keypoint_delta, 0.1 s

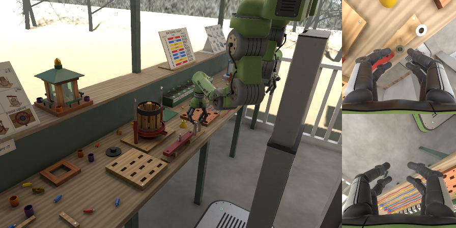R 674 577 1554, 0 100 0, -93 0 -37, 36, tips 19 -26 146, 18 26 146, -18 25 146, -18 -25 146. L 182 667 1276, 0 100 0, 98 0 21, 34, tips 18 25 147, 18 -25 147, -18 -25 146, -18 24 146. Base. Camera 785, 2 44 90, 100 -5 0

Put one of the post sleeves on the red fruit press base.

R500500500504500502496500498t500500500i500499500m500500500r500500500 L501512499504499502495499500t500500500i500500500m500500500r500500500 B500500500
